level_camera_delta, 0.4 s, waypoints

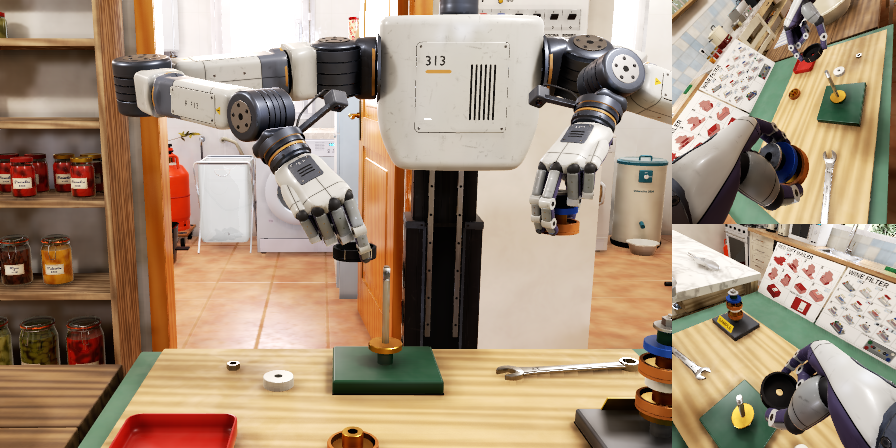R 24 212 895, 39 91 15, 35 0 -94, 33, tips 15 13 124, 15 76 125, 6 45 63, -10 43 56, -22 42 51. L 311 188 956, 0 100 0, 69 0 72, 51, tips 16 -13 124, 24 -79 126, 6 -79 126, -10 -43 56, -22 -42 51. Base. Camera 423, 0 20 98, 100 0 0

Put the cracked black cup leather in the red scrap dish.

R440530450500527500485t501518498i502483497m500499501r500500500l500500500 L499500501500499501485t501481497i499510499m500509498r500500500l500500500 B500500500
